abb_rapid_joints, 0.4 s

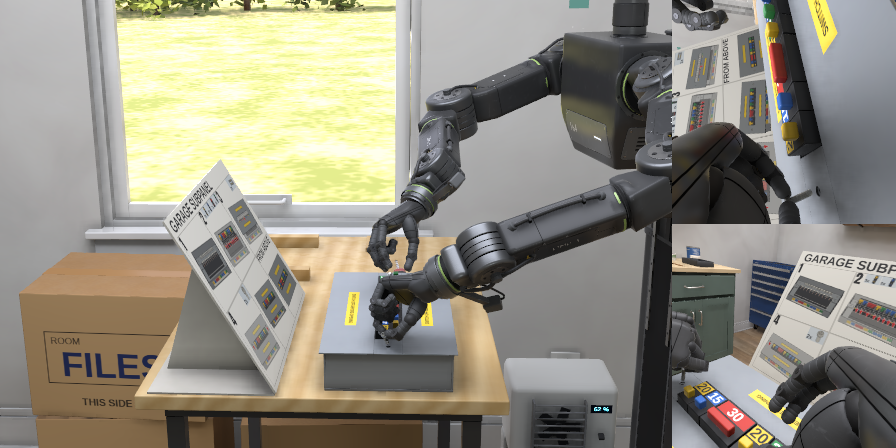R joints 75 -10 -96 65 28 -39 105, 556 272 133, 6 59 -81, 97 14 17, 24, tips 12 21 104, 20 57 105, 5 57 105, -8 34 55, -18 33 50. L joints 54 66 -71 70 127 -27 -111, 618 446 83, 62 23 -75, -40 92 -4, 0, tips 15 -29 90, 16 -46 92, 5 -37 56, -8 -35 50, -18 -34 46. Torso joints 751. Base. Camera 861 1698 619, -14 -95 -27, -99 15 -1
T_ROB_R: MoveAbsJ [74.5,-9.8,-96.4,64.6,28.0,-39.4,105.1], vmax, fine, tool0;
T_ROB_R: g_MoveTo 23.7;
T_ROB_R: Set_thumb [12.4,21.0,104.0];
T_ROB_R: Set_index [20.0,57.1,105.3];
T_ROB_R: Set_middle [5.1,57.4,105.3];
T_ROB_R: Set_ring [-8.2,34.0,55.3];
T_ROB_R: Set_little [-18.1,32.6,50.1];
T_ROB_L: MoveAbsJ [54.5,66.1,-70.5,69.8,127.4,-27.3,-110.7], vmax, fine, tool0;
T_ROB_L: g_MoveTo 0.0;
T_ROB_L: Set_thumb [14.7,-29.3,90.1];
T_ROB_L: Set_index [15.7,-45.9,91.5];
T_ROB_L: Set_middle [5.2,-36.6,56.3];
T_ROB_L: Set_ring [-8.0,-34.6,50.0];
T_ROB_L: Set_little [-17.7,-33.5,45.5];
Set_torso [750.9];
Set_base [0.0,0.0,0.0];

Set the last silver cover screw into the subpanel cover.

T_ROB_R: Set_thumb [12.8,21.1,104.1];
T_ROB_R: Set_index [20.0,57.2,105.3];
T_ROB_R: Set_middle [5.1,57.9,105.3];
T_ROB_R: Set_ring [-8.3,34.1,54.4];
T_ROB_R: Set_little [-17.9,32.5,50.1];
T_ROB_L: MoveAbsJ [53.5,66.1,-69.7,70.0,128.4,-27.0,-112.2], vmax, fine, tool0;
T_ROB_L: Set_thumb [14.9,-31.4,89.1];
T_ROB_L: Set_index [16.0,-43.7,90.4];
T_ROB_L: Set_middle [5.2,-36.7,56.5];
T_ROB_L: Set_ring [-8.9,-35.3,49.1];
T_ROB_L: Set_little [-17.3,-33.5,45.2];
Set_base [-0.1,-0.1,0.0];
